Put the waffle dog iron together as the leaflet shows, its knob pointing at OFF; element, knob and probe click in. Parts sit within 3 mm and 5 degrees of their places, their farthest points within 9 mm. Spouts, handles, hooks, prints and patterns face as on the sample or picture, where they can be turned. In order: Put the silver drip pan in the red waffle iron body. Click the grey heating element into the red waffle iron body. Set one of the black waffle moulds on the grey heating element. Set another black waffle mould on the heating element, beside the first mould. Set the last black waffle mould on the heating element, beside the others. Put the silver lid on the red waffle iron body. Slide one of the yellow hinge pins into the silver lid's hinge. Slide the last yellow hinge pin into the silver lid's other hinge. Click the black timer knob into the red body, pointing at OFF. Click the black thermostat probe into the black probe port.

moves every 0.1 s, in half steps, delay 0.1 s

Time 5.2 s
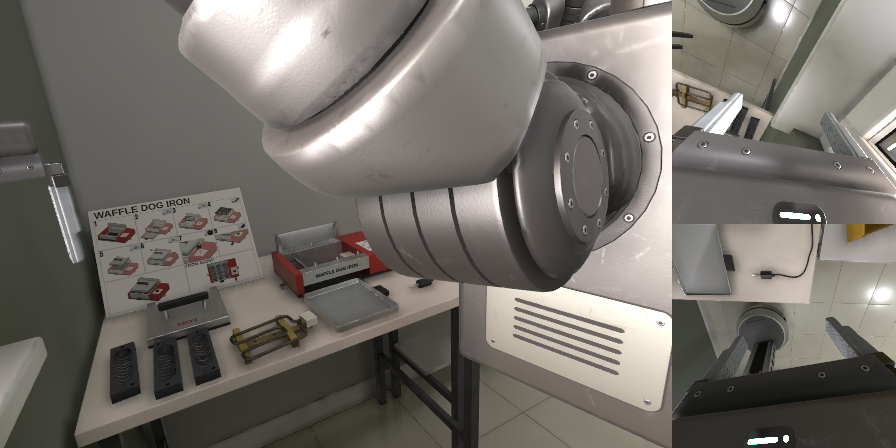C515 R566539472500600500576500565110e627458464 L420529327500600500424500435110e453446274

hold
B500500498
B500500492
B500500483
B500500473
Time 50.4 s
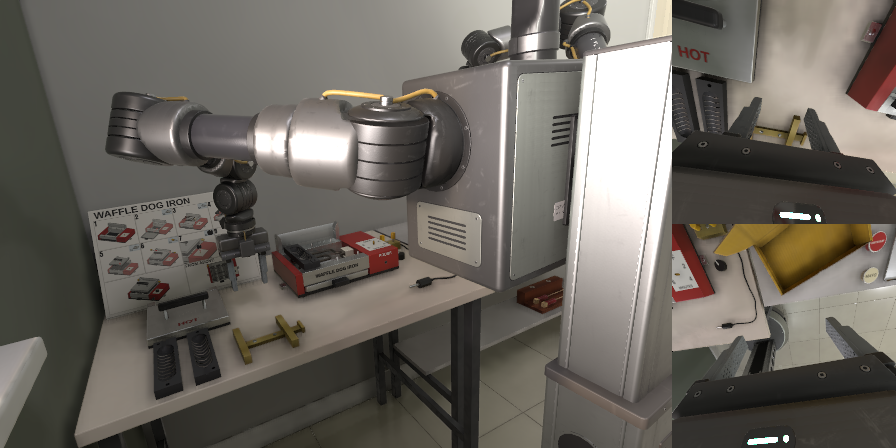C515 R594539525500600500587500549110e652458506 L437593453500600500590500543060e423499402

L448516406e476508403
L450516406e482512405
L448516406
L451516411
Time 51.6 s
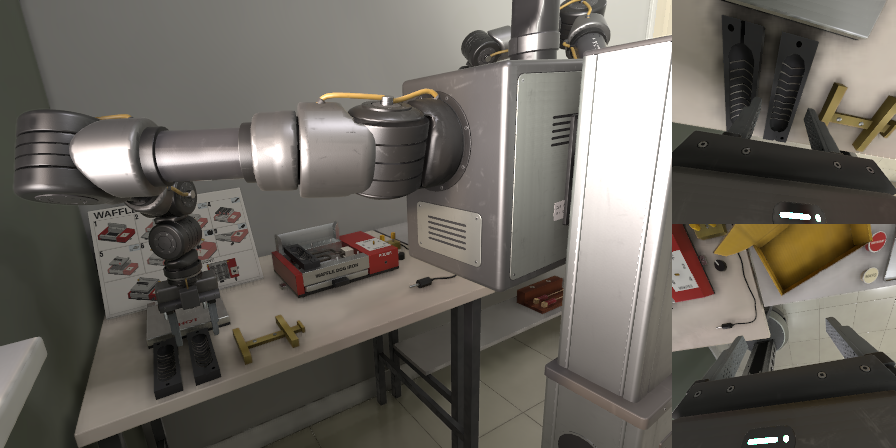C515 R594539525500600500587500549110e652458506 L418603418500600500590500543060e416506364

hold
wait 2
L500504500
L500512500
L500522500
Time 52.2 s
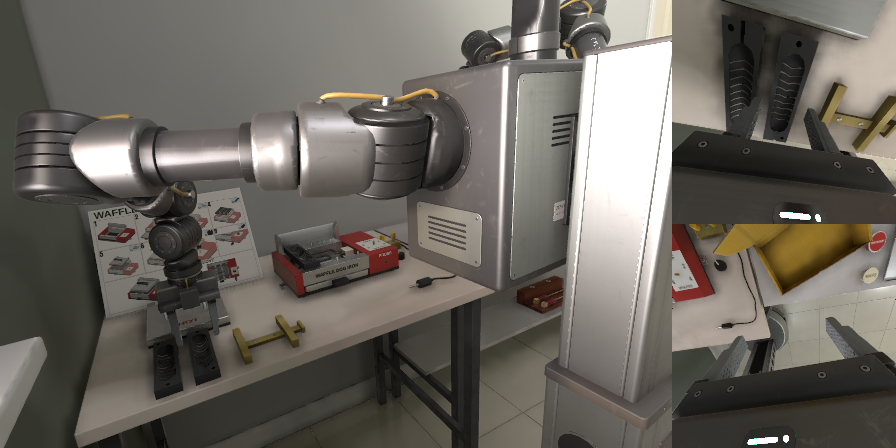C515 R594539525500600500587500549110e652458506 L418603419500600500590500543060e416506364

L500530500e499524504
L500534500e499526504
L500534500e500516508
L501524502e498508508
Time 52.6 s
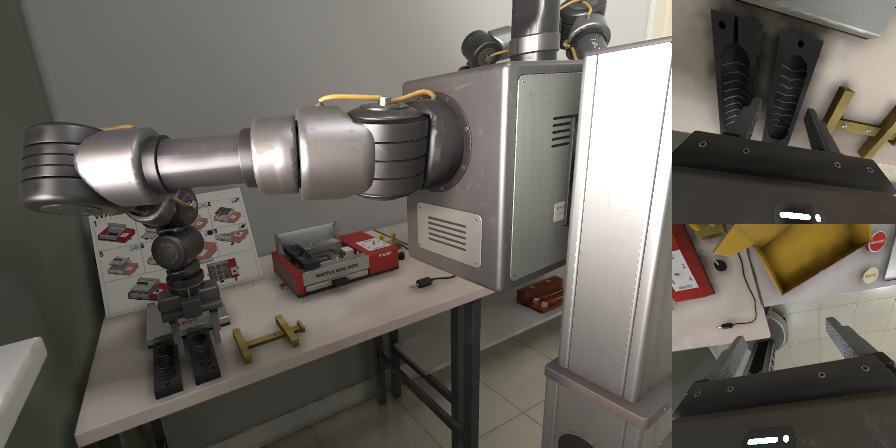C515 R594539525500600500587500549110e652458506 L418608419500600500590500543060e416510365

L502516501
hold
hold
L500500500
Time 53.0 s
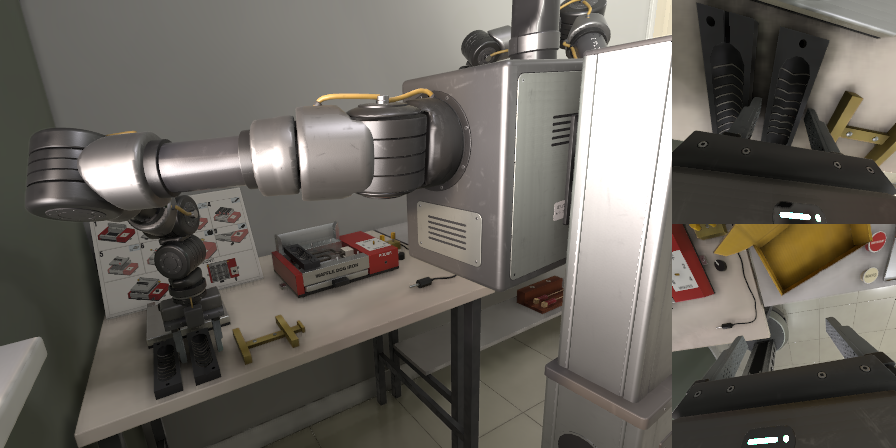C515 R594539525500600500587500549110e652458506 L418613419500600500590500543060e416512367

L500500500500500500460
L500500500500500500460
L500500500500500500460
L500500500500500500460
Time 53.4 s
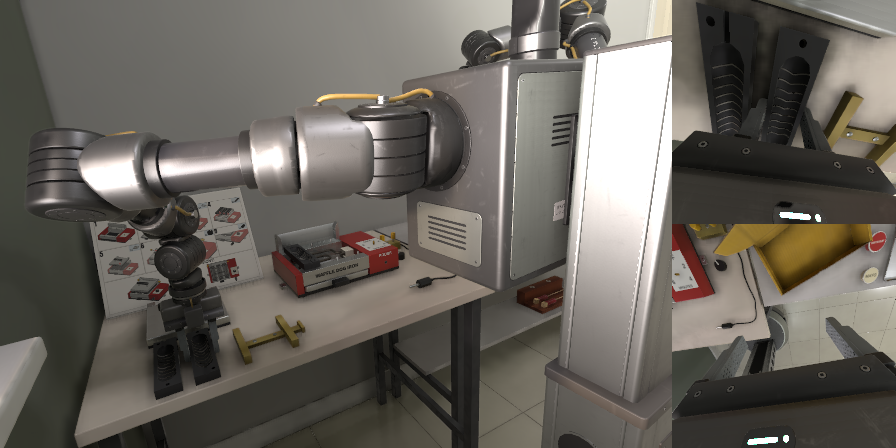C515 R594539525500600500587500549110e652458506 L418613419500600500590500543046e416512367

L500500500500500500490
L500500500500500500490
L500500500500500500490
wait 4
L500496500
L500490500
L501480502
L505472506
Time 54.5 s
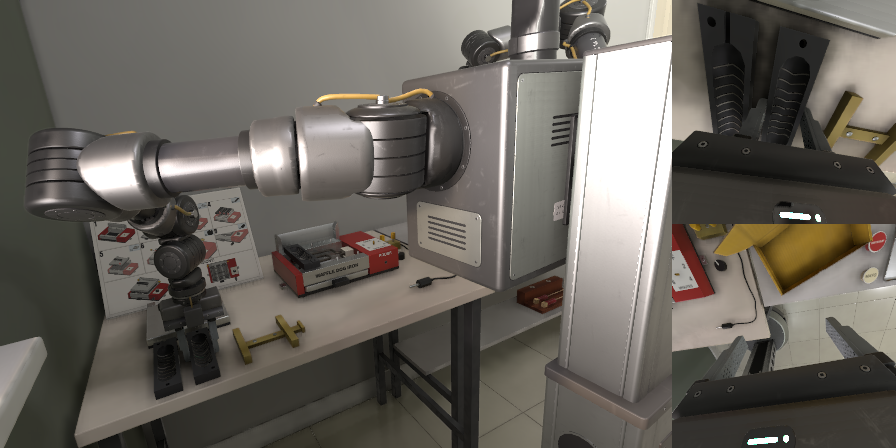C515 R594539525500600500587500549110e652458506 L418612419500600500590500543046e416511367

L513466518
L525460536
L539462559
L552466578
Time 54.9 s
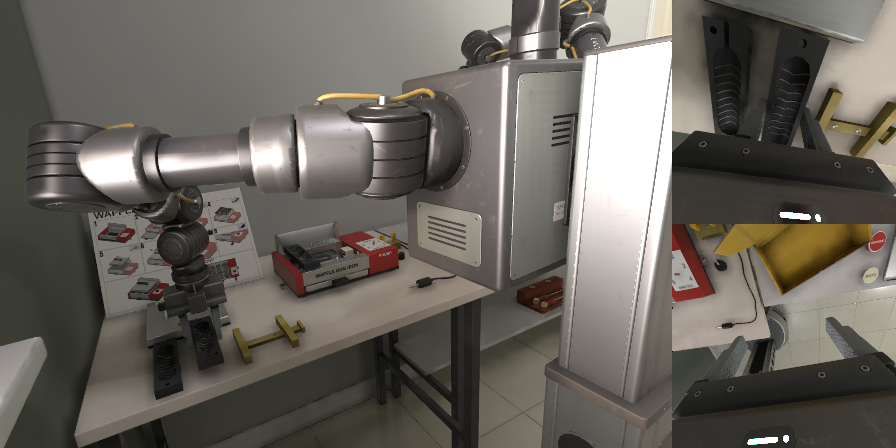C515 R594539525500600500587500549110e652458506 L420606422500600500590500543046e416509369

L560470588
L561470591e516478596
L561472591e522474598
L562470589
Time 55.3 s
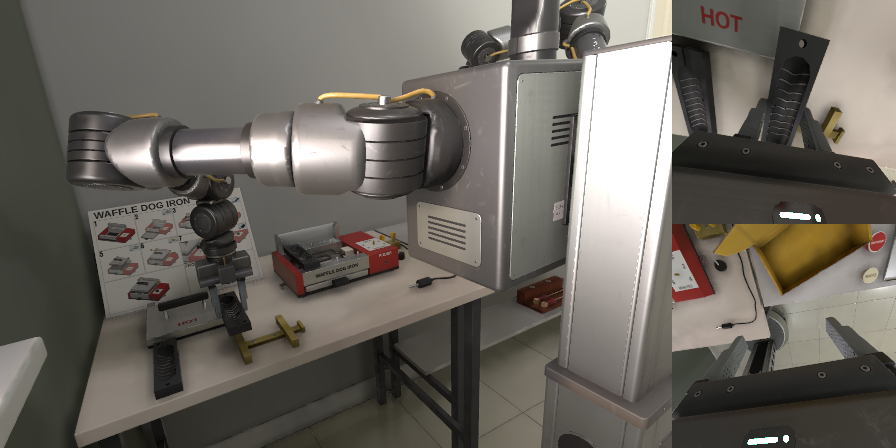C515 R594539525500600500587500549110e652458506 L432599440500600500590500543046e418505387

L562470589
L560472588
L559470590
L560470588e554466593
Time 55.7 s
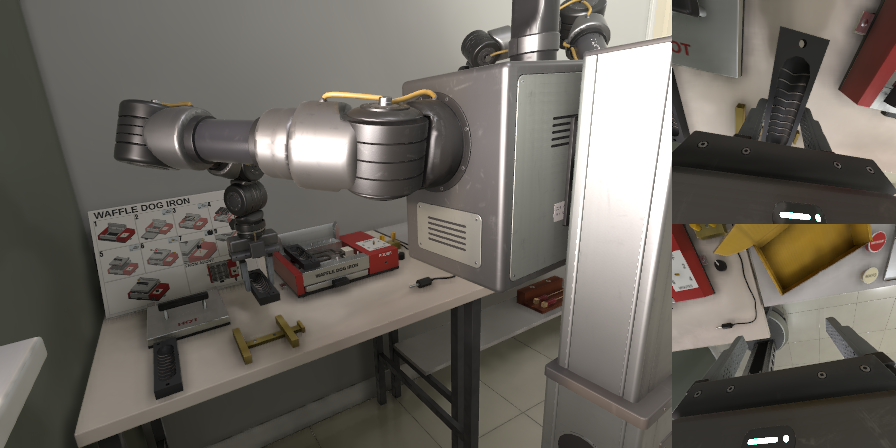C515 R594539525500600500587500549110e652458506 L445594459500600500590500543046e425501407

L561470591e559464590
L560470588e561472582
L560472586
L560470588
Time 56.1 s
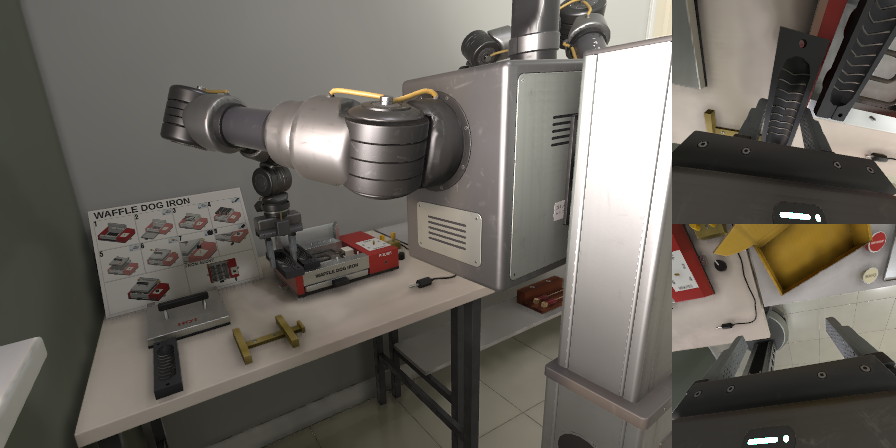C515 R594539525500600500587500549110e652458506 L458588478500600500590500543046e437495425

L560472588
L558476586
L553490576
L544506565
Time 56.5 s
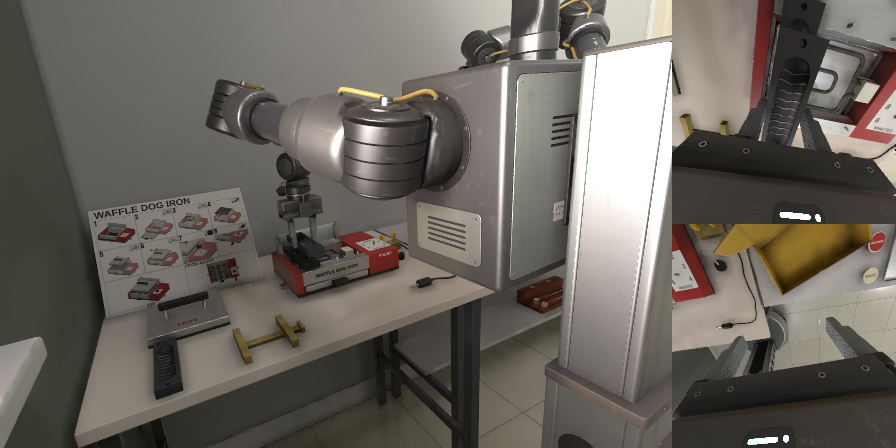C515 R594539525500600500587500549110e652458506 L469583494500600500590500543046e452494441

L532524549
L522534533
L513534520
L507522510
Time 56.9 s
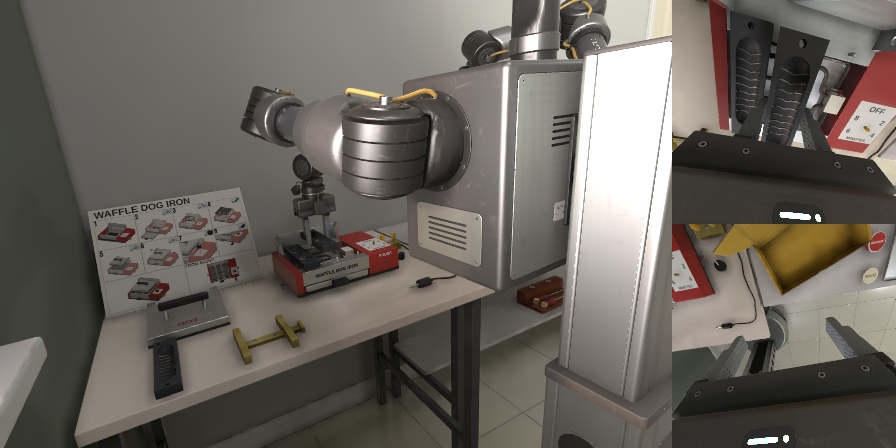C515 R594539525500600500587500549110e652458506 L478587507500600500590500543046e465498450

L503510503
hold
L500498500
hold
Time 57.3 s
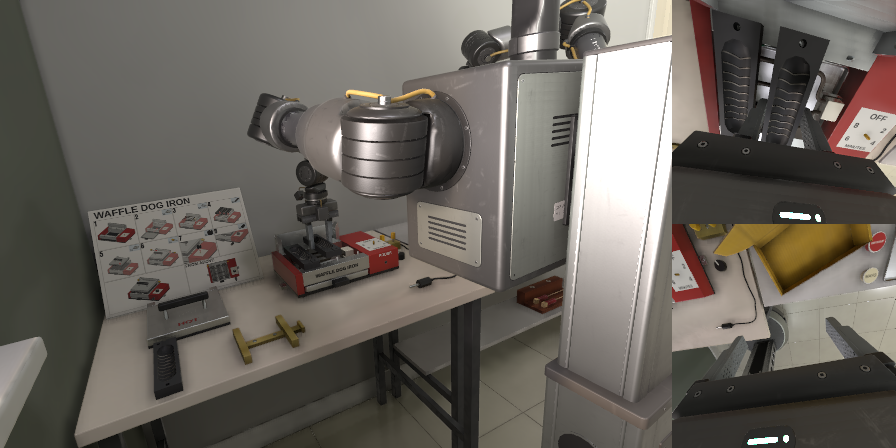C515 R594539525500600500587500549110e652458506 L479590509500600500590500543046e467501452

hold
L501502498
L501506498
L500510500
L500510500
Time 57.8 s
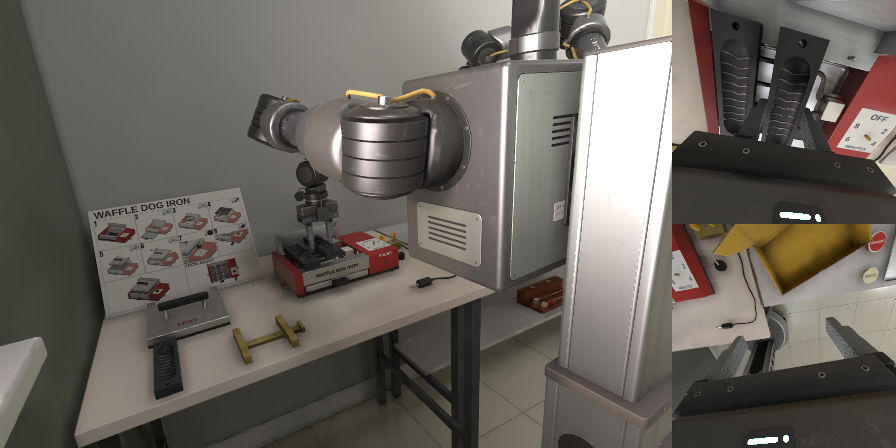C515 R594539525500600500587500549110e652458506 L479591509500600500590500543046e467501452

L500510500
L501510498
L501510498
L500510500
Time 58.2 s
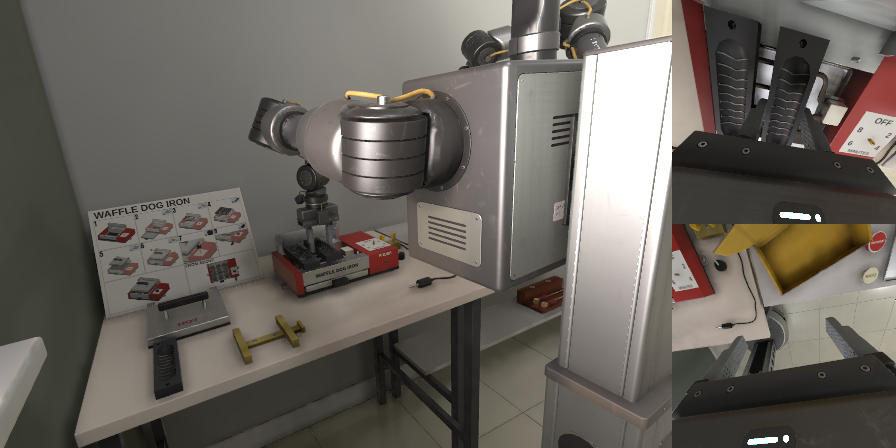C515 R594539525500600500587500549110e652458506 L479593509500600500590500543046e467503452

hold
hold
L500502500500500500510
L500502500500500500509
hold
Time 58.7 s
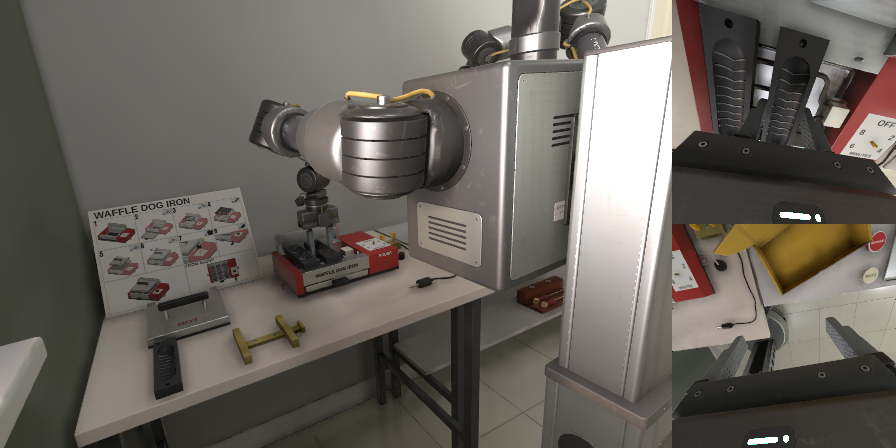C515 R594539525500600500587500549110e652458506 L479595509500600500590500543046e467504452

hold
hold
hold
L500492500
L498486499
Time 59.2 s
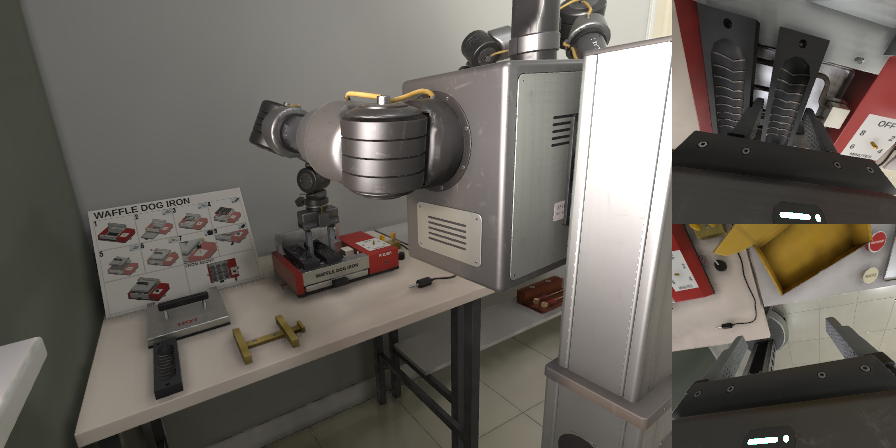C515 R594539525500600500587500549110e652458506 L479595509500600500590500543055e467504452

L499474498
L496464493500498500505
L489462482500492500500
L476468468500482500500
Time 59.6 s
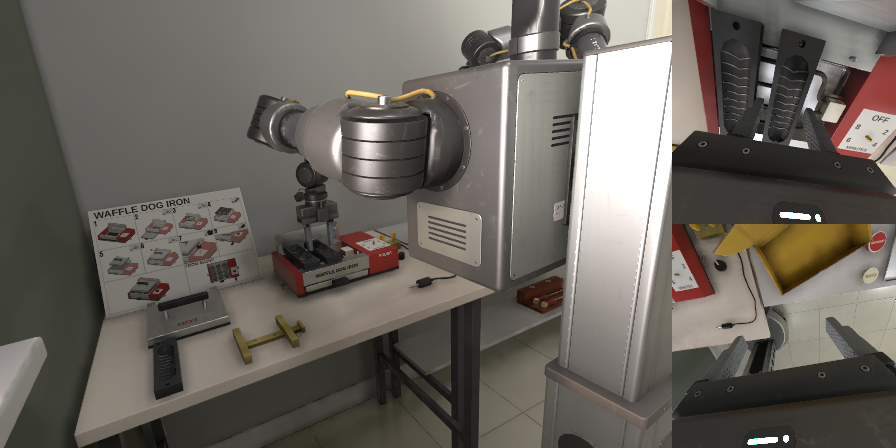C515 R594539525500600500587500549110e652458506 L479591509500600500590500543055e466501451

L459484448500460500500e441476458
L447498432500438500500e428482446
L439506422500426500500e419496435
L439508418501424498500e424496432
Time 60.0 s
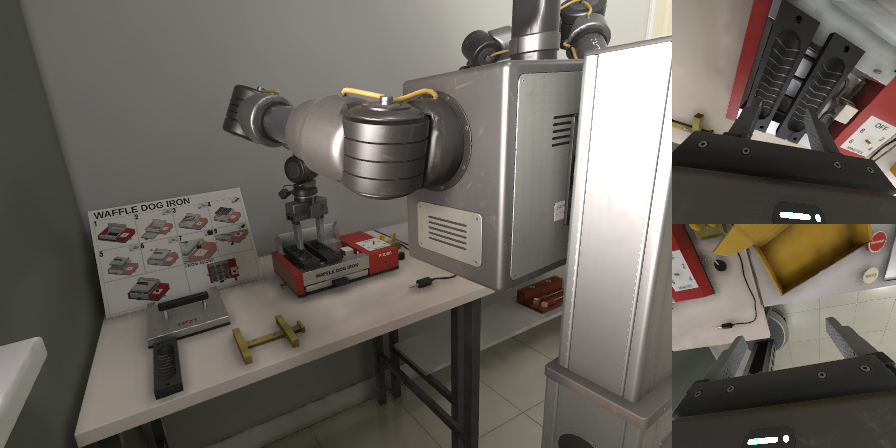C515 R594539525500600500587501549110e652458506 L472586501500600500579500561060e454496443

L439508418499422498500e428498427
L439508418498422499500e434504427
L438508420498422499500e437512423
L436508419500422500500e444502421
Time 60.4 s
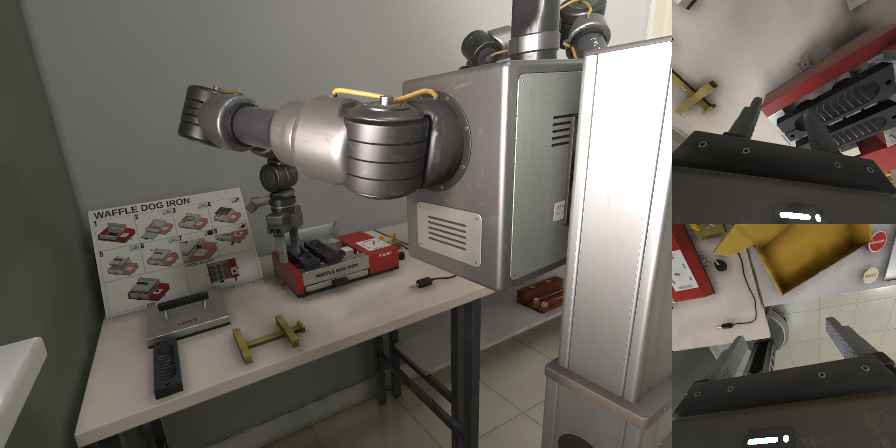C515 R594539525500600500587500549110e652458506 L458588481500600500528500596060e438496428

L436508419500422500500e452494422
L439508418500422500500e456500421
L439508418498420499500
L438508420498422499500
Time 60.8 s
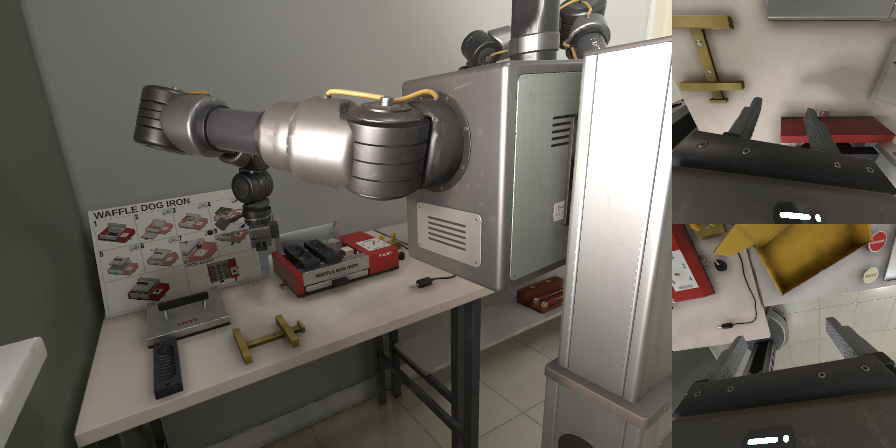C515 R594539525500600500587500549110e652458506 L444590464500600501471499596060e427497411

L438510420500422500500
L438510420500424500500
L438508420500422500500
L438508420498422499500e483510416
